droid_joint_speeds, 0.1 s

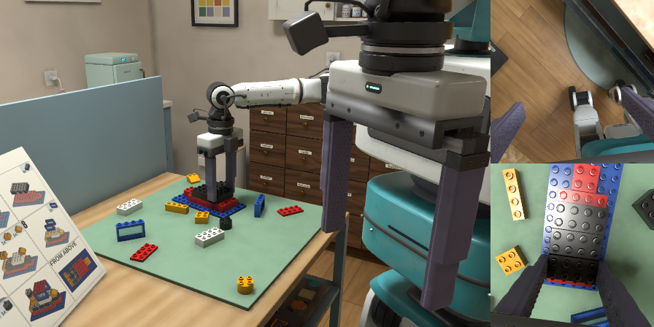R joints 108 122 -109 111 -100 89 54, 205 -582 897, 1 0 -100, -89 -45 0, 62. L joints 125 43 -92 116 123 -98 75, 339 156 1145, 0 0 -100, 0 -100 0, 128. Torso joints 388. Base. Camera 599 431 1354, -39 -86 -33, -91 42 0

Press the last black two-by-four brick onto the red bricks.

[-0.02, -0.02, -0.10, -0.04, -0.02, -0.11, 0.00, 0.59, 0.00, -0.01, 0.00, -0.01, 0.00, 0.00, 0.00, 0.00, -0.001, 0.000, 0.000, 0.00]
